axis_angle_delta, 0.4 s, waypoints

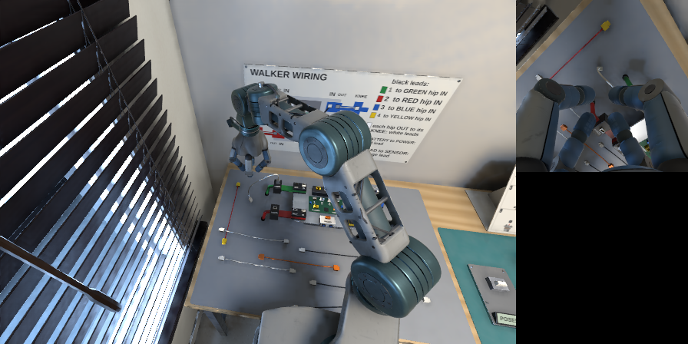R 563 310 199, 0 0 -100, 12 -99 0, 29, tips 0 -25 157, 24 0 158, 0 24 158, -25 0 158. Base. Camera 17 178 806, 65 13 -75, 19 -98 0

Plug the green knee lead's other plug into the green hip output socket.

position: -0.7 0.8 -2.8; rotation: 0.00 -0.02 -1.00 18.6; gripper: 2.9; thumb: 0.0 0.0 -0.1; index: 0.0 0.0 0.0; middle: 0.0 0.0 0.0; ring: 0.0 0.0 0.0
